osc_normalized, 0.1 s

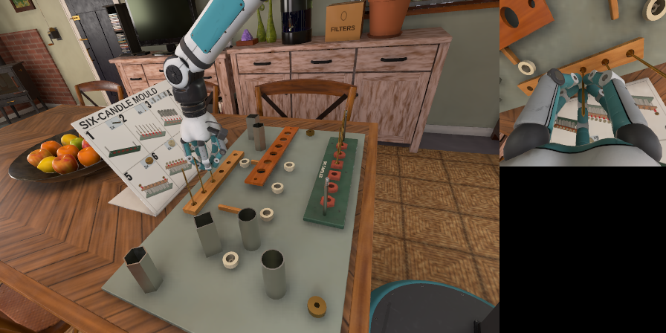R 732 140 91, 0 0 -100, 90 43 0, 14, tips 0 -16 146, 14 -5 146, 8 12 146, -9 12 146, -14 -5 145. Base. Camera 275 525 455, 52 -64 -56, -82 -56 -12

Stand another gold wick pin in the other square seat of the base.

[-0.002, 0.006, -0.003, 0.000, 0.000, 0.000, 0.83, 0.000, 0.000, 0.000, 0.000, 0.000, 0.000, 0.000, 0.000, 0.000, 0.000, 0.000, 0.000, -0.006, 0.002, -0.006, 0.000, 0.000, 0.000]
